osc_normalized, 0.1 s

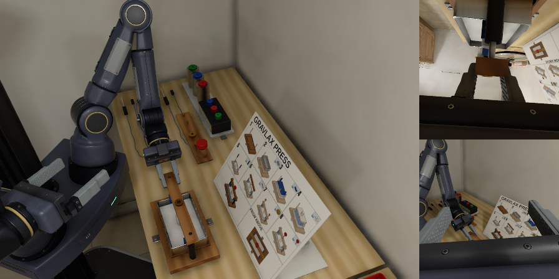R 357 -174 497, 14 99 -7, 97 -13 19, 110. L 351 137 135, 57 -67 -48, 76 65 -1, 32. Base. Camera 774 -526 993, -30 68 -67, 93 36 -5

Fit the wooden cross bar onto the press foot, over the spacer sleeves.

[0.000, 0.000, 0.000, 0.000, 0.000, 0.000, -1.00, 0.003, 0.001, -0.003, 0.000, 0.000, 0.000, 1.00, 0.000, 0.000, 0.000]
